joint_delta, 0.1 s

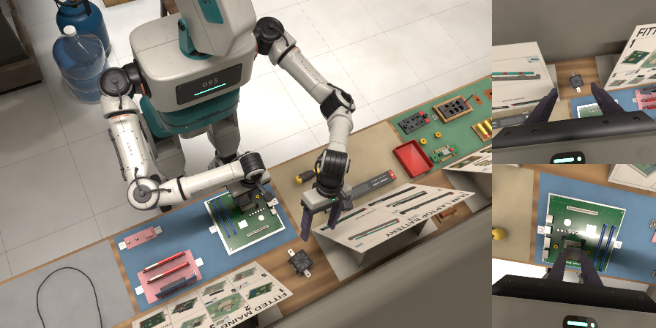R joints 73 11 -79 96 -107 99 80, 410 10 67, 2 0 -100, 3 -100 0, 31. L joints 79 20 -52 77 -121 99 43, 630 117 226, 37 -13 -92, -4 -99 13, 84. Torso joints 349. Base. Camera 770 -302 1335, -34 27 -90, 46 89 9

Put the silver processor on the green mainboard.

R488488491476493487512497 L530410460364449477534500 T501 B500500500
